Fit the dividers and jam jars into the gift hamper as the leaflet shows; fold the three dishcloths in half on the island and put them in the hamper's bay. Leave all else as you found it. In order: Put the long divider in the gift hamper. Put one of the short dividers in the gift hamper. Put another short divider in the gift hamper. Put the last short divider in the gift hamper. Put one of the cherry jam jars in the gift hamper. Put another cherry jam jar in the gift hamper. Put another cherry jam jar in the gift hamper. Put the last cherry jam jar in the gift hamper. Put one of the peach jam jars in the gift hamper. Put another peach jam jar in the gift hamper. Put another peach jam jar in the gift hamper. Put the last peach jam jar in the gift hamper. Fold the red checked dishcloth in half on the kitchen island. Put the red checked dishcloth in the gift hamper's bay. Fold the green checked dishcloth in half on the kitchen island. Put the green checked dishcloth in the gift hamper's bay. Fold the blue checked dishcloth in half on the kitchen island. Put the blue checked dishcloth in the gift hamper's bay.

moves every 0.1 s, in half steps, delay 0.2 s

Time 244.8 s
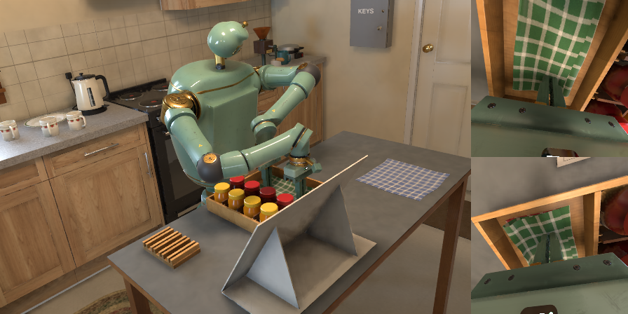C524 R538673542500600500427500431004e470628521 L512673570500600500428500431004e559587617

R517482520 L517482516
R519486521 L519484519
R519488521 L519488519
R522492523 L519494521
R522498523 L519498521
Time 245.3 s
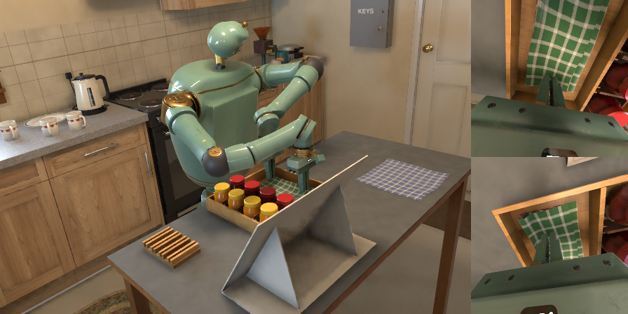C524 R543668547500600500428500431004e475625523 L517668574500600499428500431004e563583621

R521500521 L519502521
R521504521 L519506519
R517510516 L515512516
R510518513 L509518509
R503524506 L505524505
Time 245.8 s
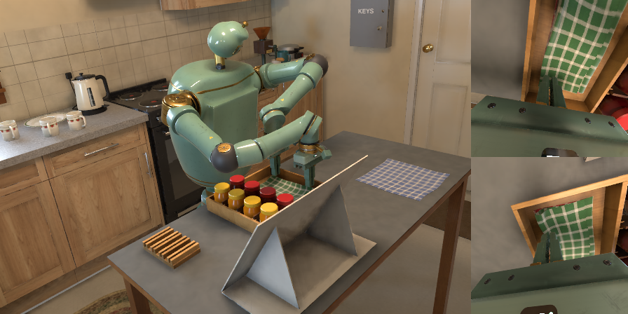C524 R548668552500600500428500431004e481625527 L521669579500600499428500431004e568583626

R501528504 L502526502
R500524500 L500522500
R500516500500500500497 L498516500
hold
R498500502500500500506
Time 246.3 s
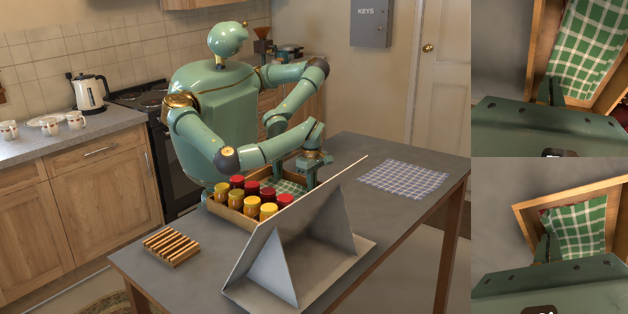C524 R549675553500600500428500431000e481629529 L522675580500600500428500431004e568586625

L500498502
hold
R500500500
hold
hold
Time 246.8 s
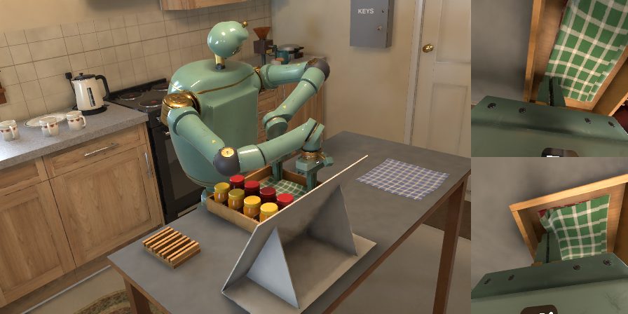C524 R549675553500600500428500431002e481629529 L522676580500600500428500431004e568586625

hold
R498498498 L498500498
R495498497 L495500497
R493498495 L493500495
R493498495 L493498495
R493498493 L491498493
R491498493498500500500 L491498493
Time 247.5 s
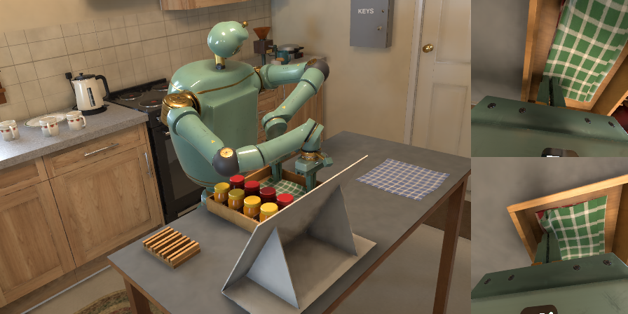C524 R548675552500600500427500431002e480629528 L521676579500600500428500431004e567587624

R491498493 L491500493
R491498493 L491500493
R491498493 L491498493
R491498493 L493498493
R493498495 L493498495
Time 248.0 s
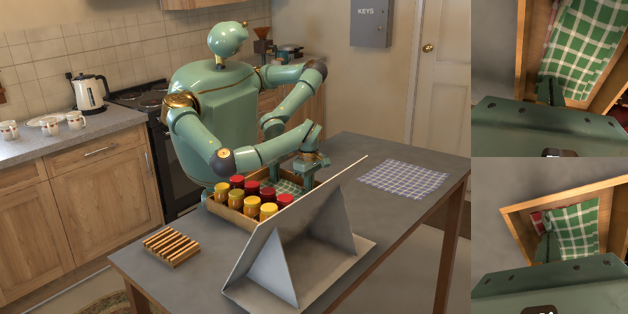C524 R546674550500600499427499431002e478629526 L519676577500600500428500431004e565587622

R495500497 L495500497
R498500498
hold
hold
R502500502 L498498500
R505500505 L500496502
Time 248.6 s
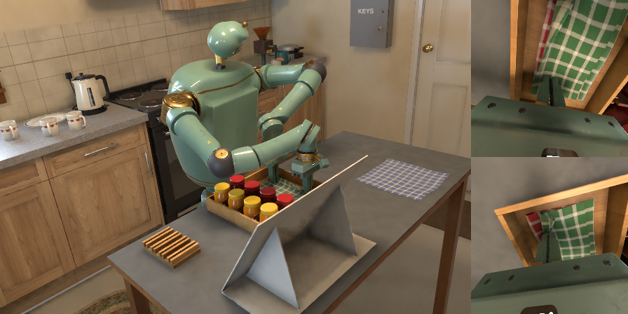C524 R545674549500600500428499431002e477629526 L518676576500600500428500431004e564587621

R507498509 L503492504
R510498513 L503490504
R512498514 L503488504
R512500514e512508514 L503488506502500500500
R512498512 L503488506
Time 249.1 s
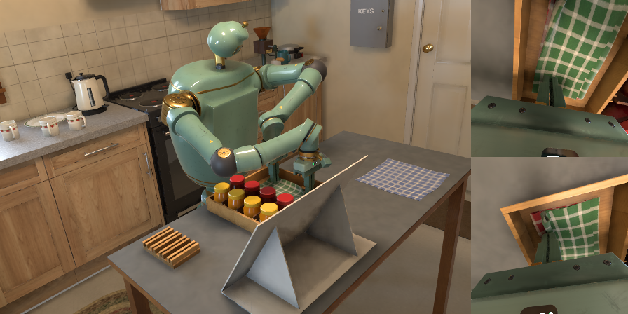C524 R547674551500600499428499431002e480629527 L519674577500600500428500431004e565586622

R510496513 L503488504
R507492509 L503488504
R505488507 L503488506
R505484505 L503488506
R503482504 L505488505
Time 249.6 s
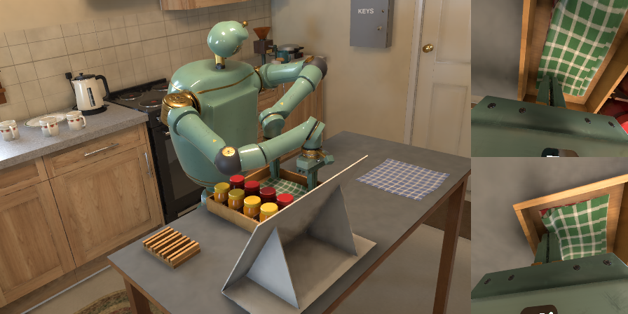C524 R550673554500600499428499431002e482628530 L520670578500600500428500431004e566584623

R500482502 L505488505
R500482502 L503488504
R500480502 L503488504
R498480502 L503488504
R498480500 L503488506
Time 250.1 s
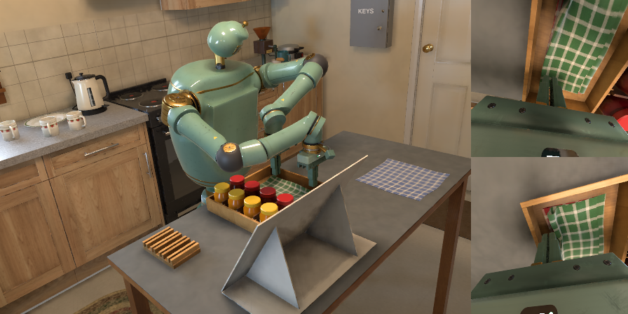C524 R550669554500600499427499431002e484625529 L521668579500600501428500431004e567581625

R500482500 L503488504
R500486500 L502492502
R500490500 L500496502
hold
hold
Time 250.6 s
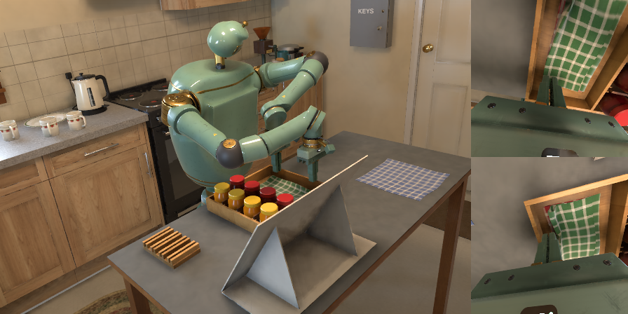C524 R550665554500600499427499431002e484622528 L522666579500600500428500431004e567580626

hold
R498500500500506498540 L503498504500500500540
R498500500500514498540 L505496507500500500540
R498500498500524500540 L510496511500500500540
R498500498500530500523 L514494514
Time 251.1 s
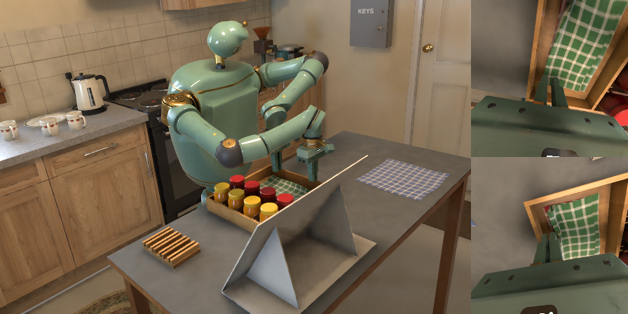C524 R550665554500600499424500435035e483622528 L522665580500600500428500431040e568580627

R497500496500534500500 L523492519
R497500496500536500500 L528490524
R498500498502536500500 L530490528
R496500499502536500500 L530490528
R495500497500536500500 L530490528
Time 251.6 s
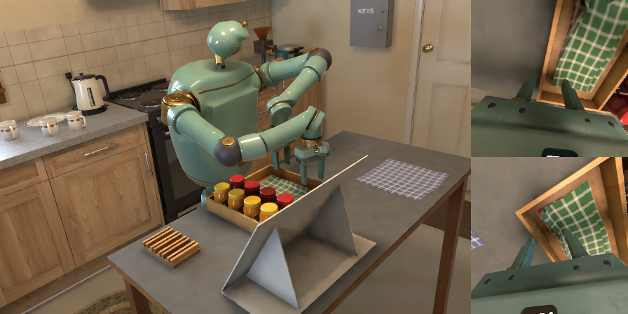C524 R550665553500600500408500461058e483620527 L529663585500600500428500431049e573578633

R497500496500536500500 L530492528
R498500498500536500500 L532492525
R498500498500536500500 L534492523
R495500497500536500500 L536494523500500500500
R497500496502536500500 L538496521
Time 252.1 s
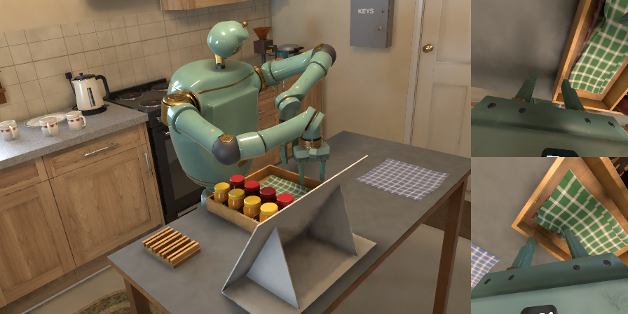C524 R549665552500600499400500496058e482617525 L538661592500600500428500431049e579576643

R497500496502536500500 L537496519
R497500496500536502500 L537496519
R496500499500536500500 L539496518
R498500498500536500500e498500498 L539496518
R498502498500534500500 L539498516
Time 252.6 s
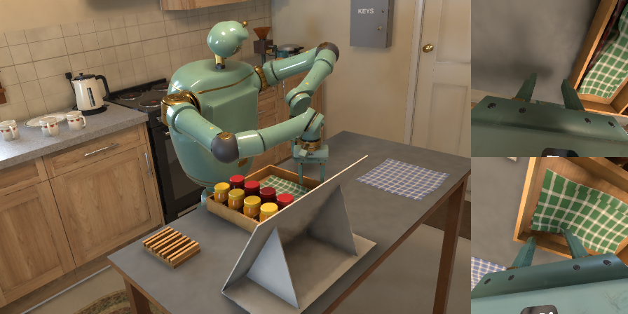C524 R548666551500600500404500526058e481615524 L547660597500600500427500431049e584577653

R497502496500534500500 L539498516
R495500497500536500500 L539498516
R495500497500536500500 L535496517
R497500496500536500500 L528496514
R498500498502534500500 L524498511
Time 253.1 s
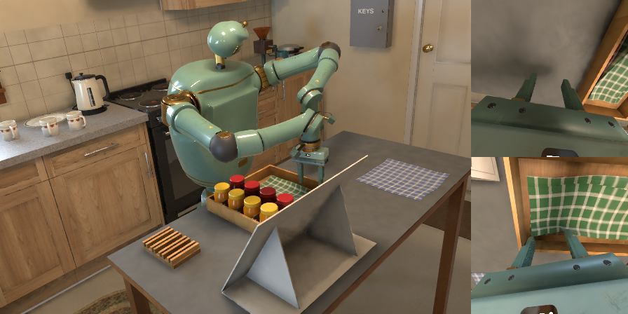C524 R548666550501600500419501559058e480614523 L559660601500600500428500431049e587578661

R498500498502526500500 L517498507
R498500498500518500500 L509498505
L504498501
hold
R500498500500500500500
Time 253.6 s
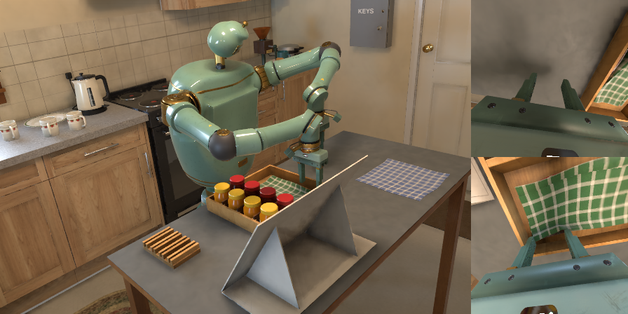C524 R547666550501600500431501572058e480612523 L562660602500600500427500431049e588579665

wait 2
R498500502
hold
R496504501
R493508497
R489512496
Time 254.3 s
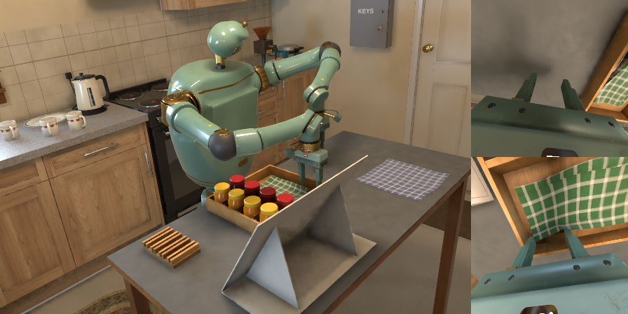C524 R547666550501600500431501572058e479613523 L562660602500600500428500431049e588579665

R489512496500500502500
R489514496
R494512499
R496512503
R503508506
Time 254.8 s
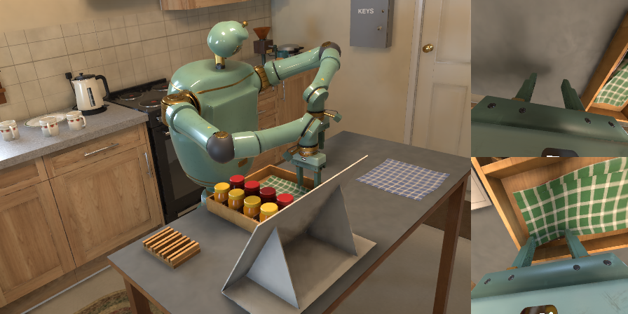C524 R545670549500600500431500572058e478615522 L562660602500600500427500431049e588579665

R508506511
R512506512
R512508512
R510508513
R510508513
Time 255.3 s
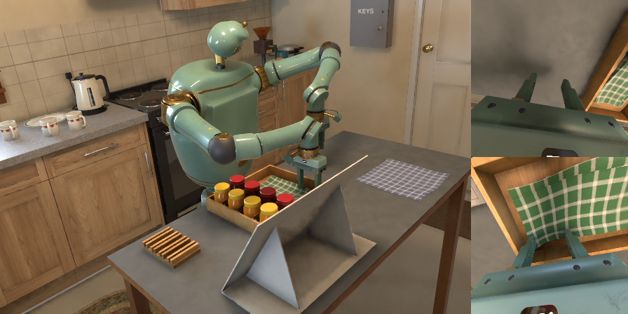C524 R547673551500600500431500572058e480616524 L562660602500600500428500431049e588579665

R510510511
R509512509
R507512507
R505510505
hold
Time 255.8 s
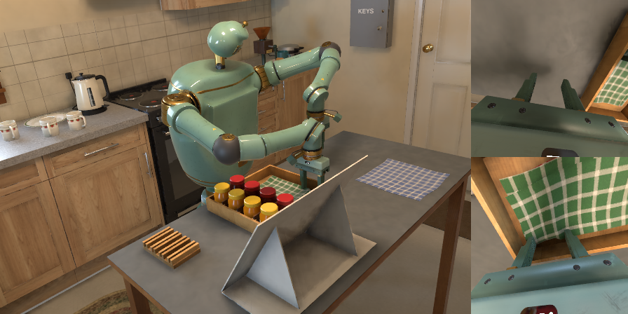C524 R550676553500600500431500572058e483618526 L562660602500600500428500431049e588579665

R500502502
hold
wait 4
R498502500
hold
R500502502
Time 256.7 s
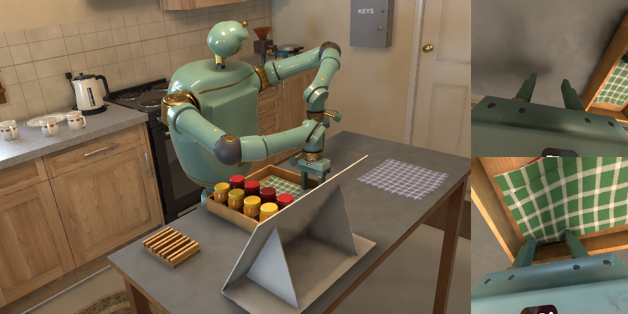C524 R550677554500600500431500572058e483619527 L562660602500600500428500431049e588579665

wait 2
R498500500
hold
R498494500
R498484500500502500500
R500470500
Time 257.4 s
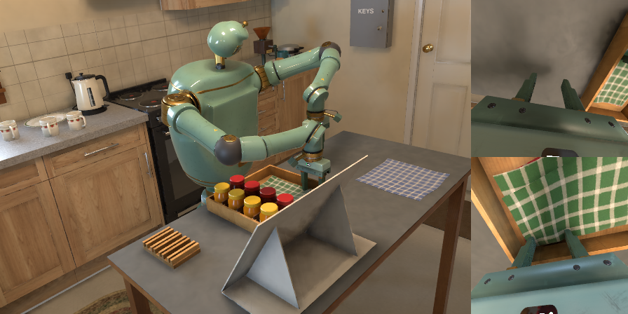C524 R550676554500600500431500572058e483619527 L562660602500600500428500431049e588579665

R500460500
R498456500
R498456500
R500456500
R500458500
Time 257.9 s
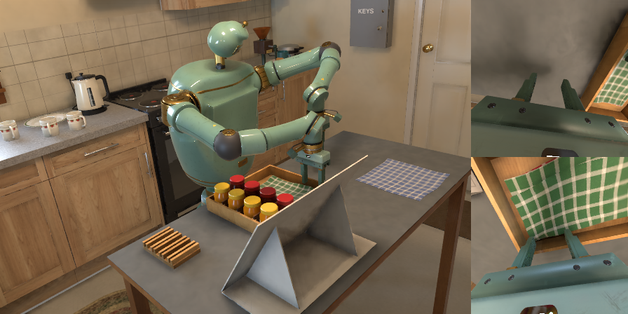C524 R550667554500600500432500573058e483612525 L562660602500600500428500431049e588579665

R498468500
R498478500
R498488500
hold
hold
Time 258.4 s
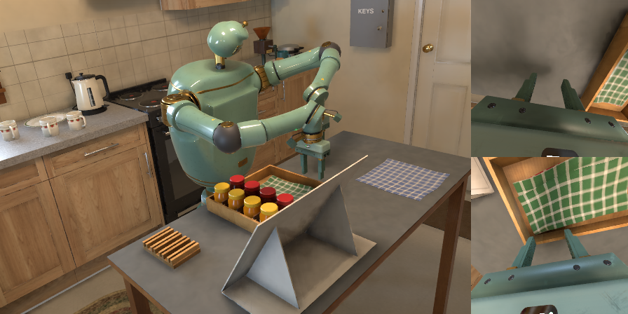C524 R550660554500600500432500573058e483607525 L562660602500600500428500431049e588579665

hold
B500503500
B502513500
B504528499
B505541498
B506549498
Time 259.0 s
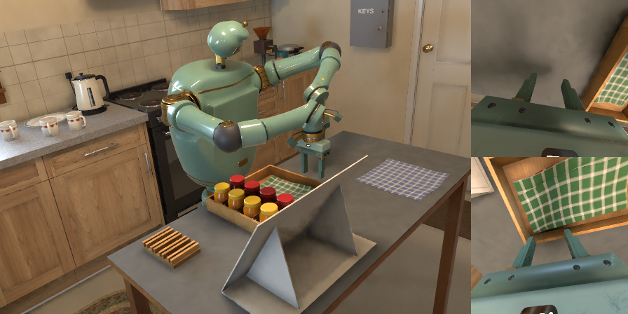C524 R552660555500600500432500573058e488607529 L564659604500600501427501431049e592579668

B506554498
B506553498
B506548499
B505538499
B503524499
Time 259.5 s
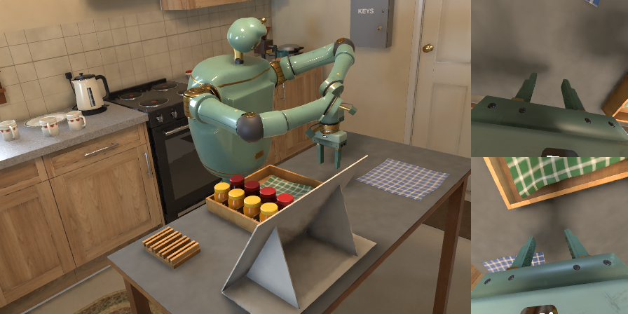C524 R573660575500600500432500573058e506607547 L585660624500600500427500432049e612579686

L493498497
hold
hold
hold
hold
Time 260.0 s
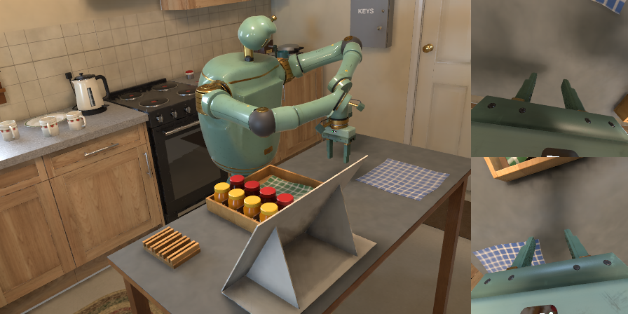C524 R577660579500600500432500574058e511607551 L589660627500600500427500432049e616579689

hold
hold
R498500500500494500493 L502500498
R498500502500486500500 L507500495
R496498501500476500500 L512502488
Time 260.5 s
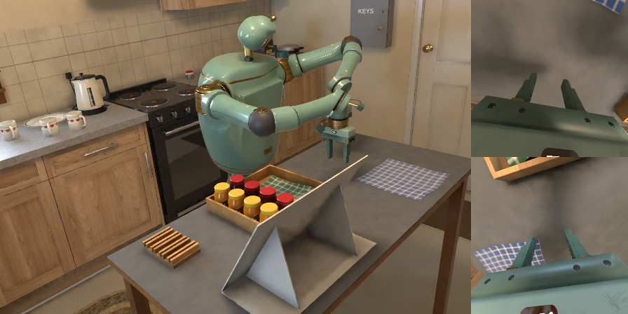C524 R577660579500600500431500572051e511607551 L590660627500600500427500432049e616579689

R496498501500468500500 L517502479
R496500501500464500500 L522502472
R496502503500464500500 L528502470500498500500
R496500503500464500500 L530504469
R496500501500464500500 L529504467
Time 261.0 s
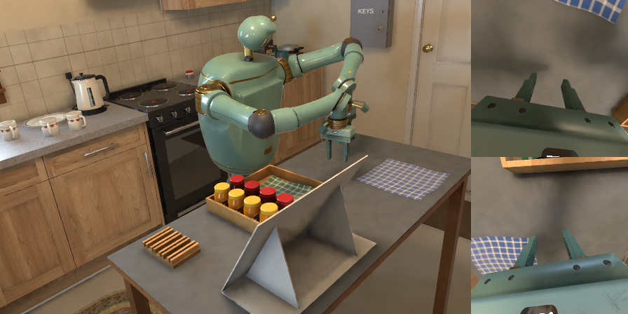C524 R577660579500600500415500553051e510610551 L594661622500600501427500432049e616581686

R494500501500464500500 L529502467
R494500501500464498500 L529502467498498498500
R496498501500464498500 L530504469
R496498501500464500500 L530504469
R496500503500464500500 L529504467500498500500
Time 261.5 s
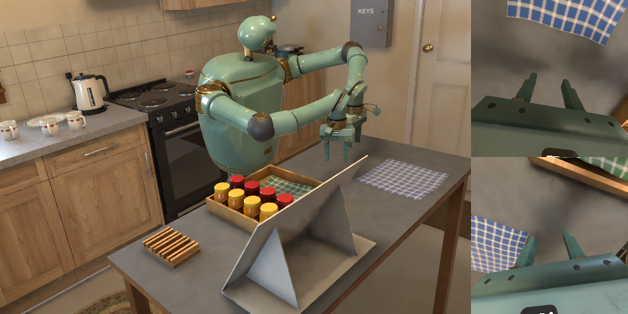C524 R576660579500600500403500522051e509612550 L602662613500600500428500431049e615584680

R494502503500464500500 L529504467
R494500501500464500500 L531504467
R496498501500464500500 L529504467
R496500503498464500500 L529502467498498498500
R496500503500464500500 L530504469
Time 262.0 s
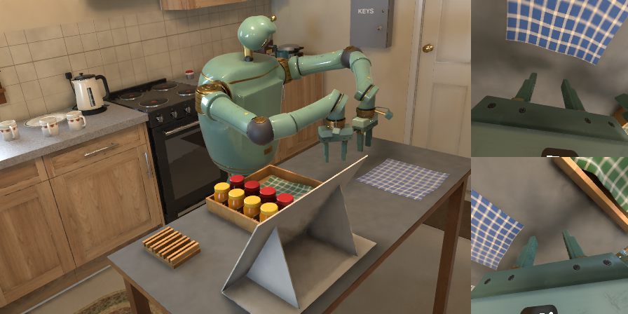C524 R575660579500600500401500489051e509615550 L610663605499600501429500430049e613588673

R496498503500464500500e498518502 L530506469
R494498501500464500500 L526510470
R494500501500464500500 L524516472
R496500501500464498500 L524520474
R496500503500464498500 L519520479
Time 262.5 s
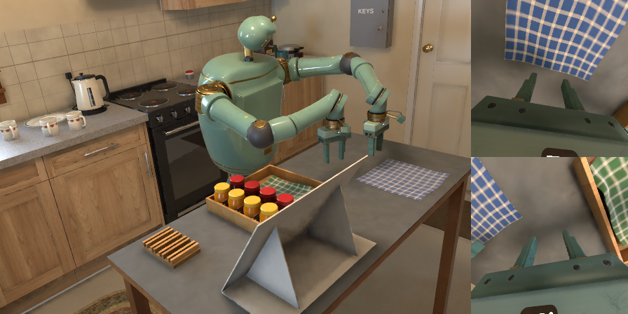C524 R574660580500600500410500457051e508618551 L618666596500600500429500429049e610594665

R496500501500466500500 L514520486
R496500501500474500500 L509514491
R498498502500482500500 L505510495
R498498502
L500500500
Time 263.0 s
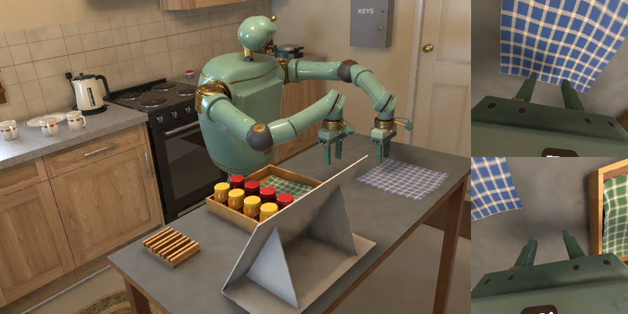C524 R573660580500600500426500433051e508621551 L622671592500600500429500429049e607599660

L500498500
hold
hold
L500504500500498500500
L500510502
L500520502
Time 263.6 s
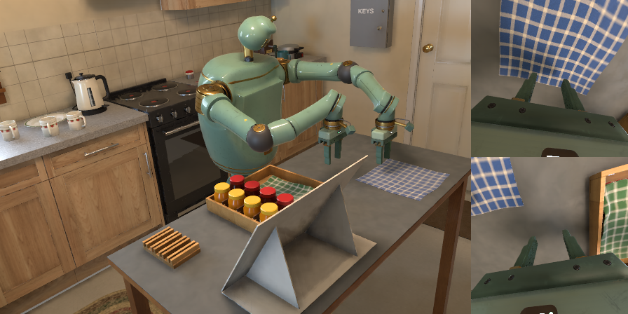C524 R573660580500600500427500431051e508621551 L623671591500600500430500429049e607599660

L503526504
L505528503
L502526502
L500522502
L502512502
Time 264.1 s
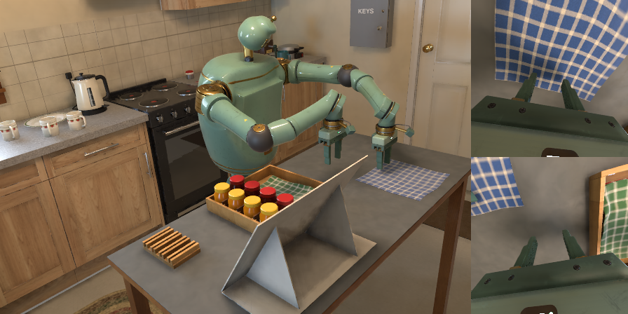C524 R573660580500600500427500431051e508621551 L623678592500600500430500429049e607603660

L500506502
hold
hold
L500498500
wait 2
L498502500
L498504500
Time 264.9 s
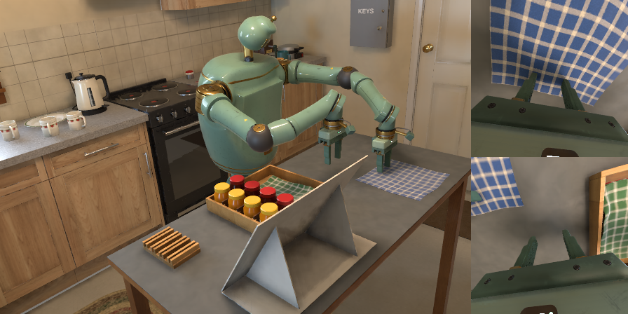C524 R573660580500600500427500431051e508621551 L624680592500600500430500429049e607605660

L500506500
L500506500
L498504500
L498504500
L500504502
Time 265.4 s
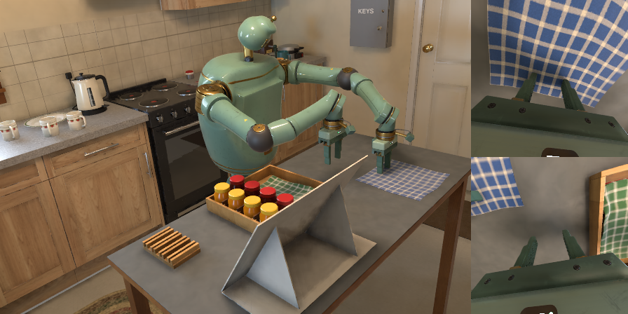C524 R573660580500600500427500431051e508621551 L623682592500600500430500429049e607606659

L500506502
hold
R500500500
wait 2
L500506502500500500497
hold
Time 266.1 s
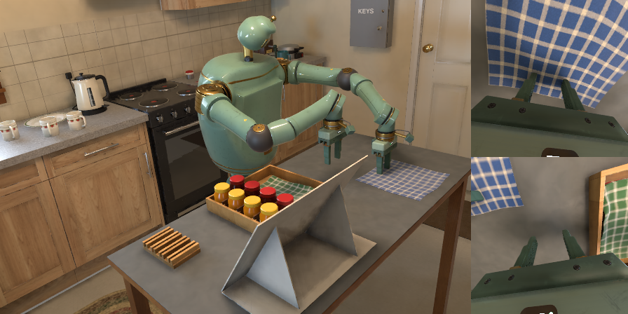C524 R573660580500600500427500431051e508621551 L623682592500600500430500429049e606606659

L500504500500500500497
hold
L498506500500500500497
hold
L500504502500500500497
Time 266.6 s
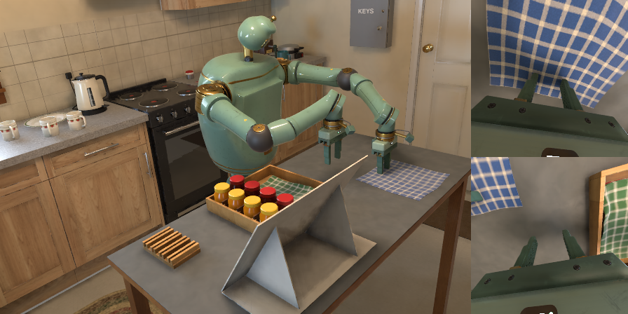C524 R573660580500600500427500431051e508621551 L623682592500600500430500429043e606606659

hold
L498506500500500500497
hold
L498504500500500500497
hold
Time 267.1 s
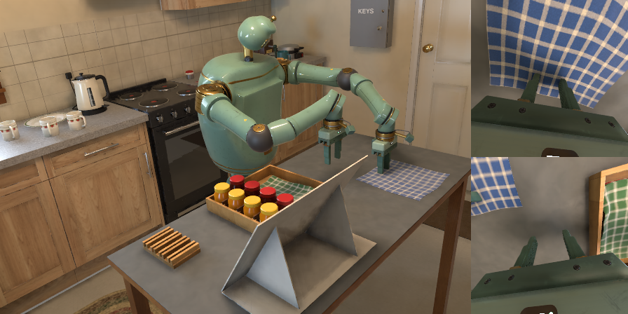C524 R573660580500600500427500431051e508621551 L623682592500600500430500429038e606606659

L500506502500500500497
hold
L500504502500500500497
hold
L500506500500500500497
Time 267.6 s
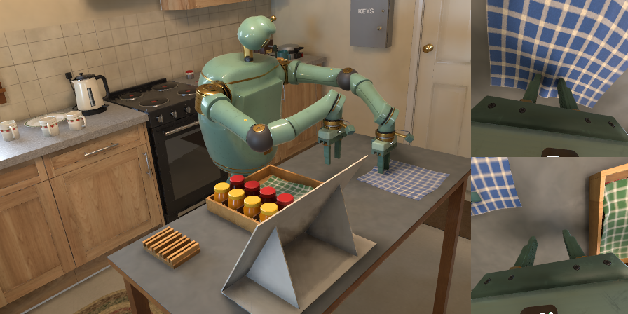C524 R573660580500600500427500431051e508621551 L623682592500600500430500429032e606606659

hold
L498506500500500500497
hold
L500504502500500500497
hold
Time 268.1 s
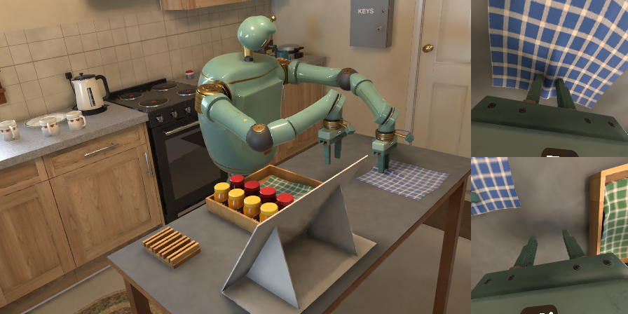C524 R573660580500600500427500431051e508621551 L623682592500600500430500429027e606606659

L500506500500500500497
hold
L498506500500500500497
hold
L500504502500500500497
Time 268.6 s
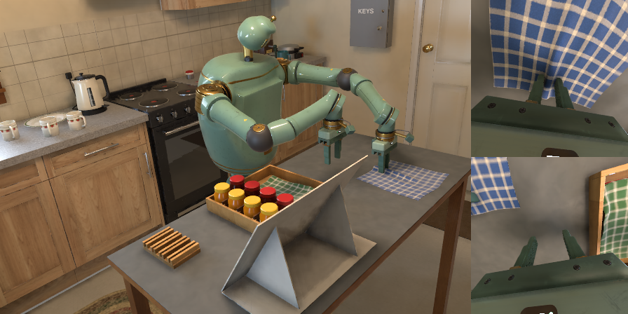C524 R573660580500600500427500431051e508621551 L623682592500600500430500429020e606606659

hold
L500506502500500500497
hold
L498506500500500500497
hold
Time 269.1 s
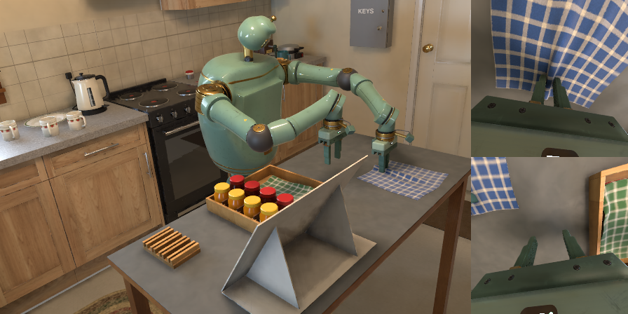C524 R573660580500600500427500431051e508621551 L624682592500600500430500429014e606606659

L498504500500500500497
hold
L500506502500500500497
hold
hold
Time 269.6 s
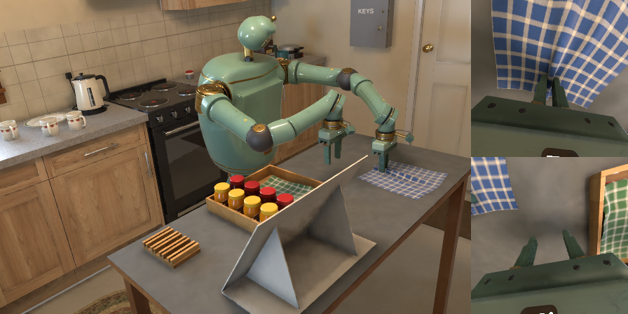C524 R573660580500600500427500431051e508621551 L623682592500600500430500429010e606606659

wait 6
L500504502
hold
hold
L500504502500500500497
L500504502500500500497
L498504500500500500497
L498504500500500500497
L498504500500500500497
hold
hold
L495502507
L490498512
L481492521500502502497
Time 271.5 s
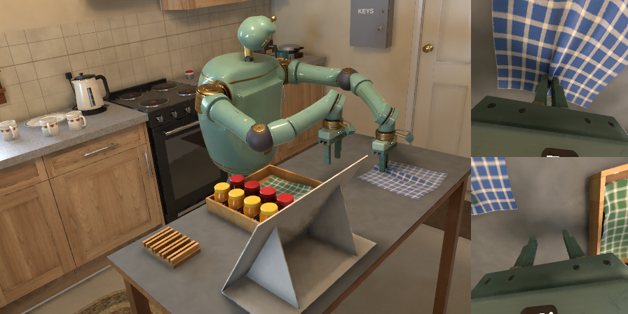C524 R573660580500600500427500431051e508621551 L623682592500600500430500429009e607606660

L474488526
L470488529
L468492531
L468496531
L468498531502502500500
